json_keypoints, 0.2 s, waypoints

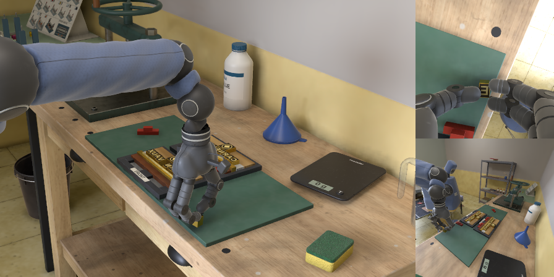R 329 -751 922, 0 0 -100, -97 25 0, 11, tips 0 -18 159, 15 15 161, -15 15 161. Base. Camera -680 -1281 1626, 81 41 -42, 45 -89 1
{"arm": {"points": [329.6, -750.6, 1041.5, 344.0, -755.1, 921.5, 314.4, -747.3, 921.6], "thumb": [0.0, -17.8, 159.0], "index": [15.2, 15.3, 160.6], "middle": [-15.2, 15.2, 160.6]}, "base": [0.0, 0.0, 0.000]}

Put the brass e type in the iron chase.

{"arm": {"points": [330.6, -748.7, 1065.0, 339.7, -751.6, 944.9, 320.3, -746.7, 945.0], "thumb": [0.0, -11.1, 155.6], "index": [15.2, 9.3, 157.4], "middle": [-15.2, 9.3, 158.1]}}
